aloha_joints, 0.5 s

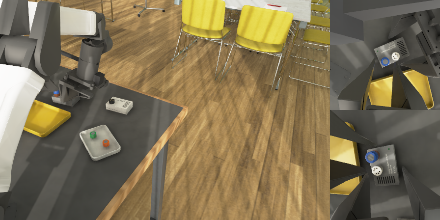R joints 62 52 56 79 75 96, 202 142 27, -28 2 -96, 55 82 -14, 63. L joints 92 -10 137 65 114 -63, 160 153 60, 41 17 -89, 38 -93 -1, 36. Camera 261 -553 457, 29 75 -59, 95 -31 7
[1.610, -0.173, 2.391, 1.132, 1.990, -1.104, 0.48, 1.076, 0.901, 0.972, 1.386, 1.316, 1.669, 0.85]

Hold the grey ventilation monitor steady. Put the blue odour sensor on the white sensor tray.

[1.606, -0.161, 2.433, 1.069, 1.992, -1.112, 0.48, 1.076, 0.902, 0.993, 1.361, 1.316, 1.669, 0.84]
